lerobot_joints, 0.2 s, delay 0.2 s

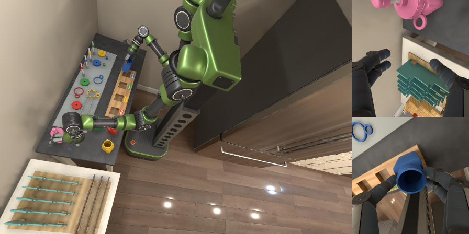R joints 28 -20 129 51 -104 97, 355 -245 1004, 14 10 -98, -36 -92 -15, 43, tips 0 -30 145, 12 29 147, -12 30 147. L joints 24 7 103 -14 -109 -17, 532 455 999, 56 29 -77, -80 -2 -59, 70, tips 0 44 146, 12 -43 147, -12 -43 147. Torso joints 758. Base. Camera 213 655 2012, -24 -46 -85, -94 -13 33
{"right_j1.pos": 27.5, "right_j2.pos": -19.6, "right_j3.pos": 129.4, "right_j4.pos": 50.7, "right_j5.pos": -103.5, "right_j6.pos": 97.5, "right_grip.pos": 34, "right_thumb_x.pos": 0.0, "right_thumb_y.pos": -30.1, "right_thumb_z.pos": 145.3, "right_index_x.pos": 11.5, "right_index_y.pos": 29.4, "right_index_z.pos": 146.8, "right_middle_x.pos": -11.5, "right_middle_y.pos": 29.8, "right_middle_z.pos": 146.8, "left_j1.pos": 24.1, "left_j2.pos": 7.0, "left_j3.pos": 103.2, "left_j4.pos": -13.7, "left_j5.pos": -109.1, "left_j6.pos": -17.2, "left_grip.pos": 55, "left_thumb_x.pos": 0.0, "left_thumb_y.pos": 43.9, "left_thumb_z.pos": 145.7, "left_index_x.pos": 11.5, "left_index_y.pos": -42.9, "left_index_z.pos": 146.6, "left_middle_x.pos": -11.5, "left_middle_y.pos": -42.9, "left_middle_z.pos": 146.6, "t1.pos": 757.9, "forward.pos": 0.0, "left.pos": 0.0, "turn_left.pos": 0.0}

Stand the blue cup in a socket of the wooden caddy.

{"right_j1.pos": 26.6, "right_j2.pos": -20.8, "right_j3.pos": 127.8, "right_j4.pos": 52.4, "right_j5.pos": -104.7, "right_j6.pos": 92.7, "right_grip.pos": 22, "right_thumb_x.pos": 0.0, "right_thumb_y.pos": -21.4, "right_thumb_z.pos": 143.5, "right_index_x.pos": 11.5, "right_index_y.pos": 22.5, "right_index_z.pos": 145.6, "right_middle_x.pos": -11.5, "right_middle_y.pos": 22.1, "right_middle_z.pos": 145.5, "left_j1.pos": 24.1, "left_j2.pos": 7.0, "left_j3.pos": 103.1, "left_j4.pos": -13.7, "left_j5.pos": -109.1, "left_j6.pos": -17.2, "left_grip.pos": 56, "left_thumb_x.pos": 0.0, "left_thumb_y.pos": 44.1, "left_thumb_z.pos": 145.9, "left_index_x.pos": 11.5, "left_index_y.pos": -43.3, "left_index_z.pos": 146.6, "left_middle_x.pos": -11.5, "left_middle_y.pos": -43.3, "left_middle_z.pos": 146.6, "t1.pos": 757.9, "forward.pos": -0.1, "left.pos": 0.1, "turn_left.pos": 0.0}
